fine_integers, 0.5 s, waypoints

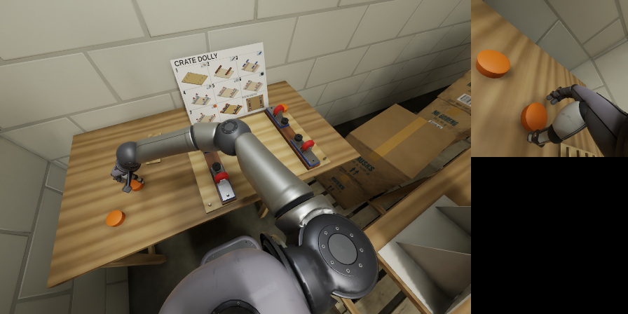R 492 234 46, -1 -1 -100, 50 86 -1, 65, tips 12 1 104, 20 78 105, 5 78 105, -8 34 56. Base. Head -23 57. Camera 115 -27 592, 50 -21 -84, -39 -92 0
49209,23357,4557,-8187,-30255,141,6461,1240,76,10411,1963,7777,10545,513,7817,10527,-833,3377,5554,0,0,0,-3982,9994

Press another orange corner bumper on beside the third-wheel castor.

49305,23345,2386,-8195,-30254,133,5539,1240,726,10411,1963,7377,10545,513,7367,10527,-833,3401,5481,52,8,1,-3986,9994
